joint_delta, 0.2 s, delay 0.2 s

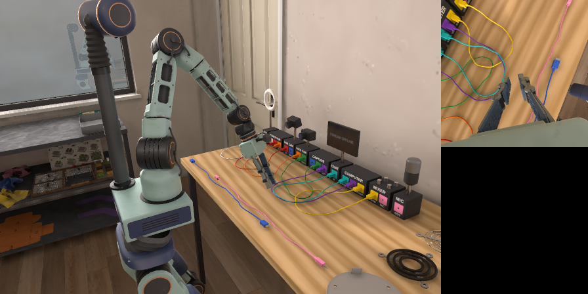R joints -58 25 -53 133 -8 19 70, 438 -26 99, 26 -34 -90, -79 -61 0, 23. Torso joints 387. Base. Camera -168 -969 685, 37 85 -36, 91 -42 -6

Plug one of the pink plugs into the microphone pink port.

R626503487525497448452500 B500500500
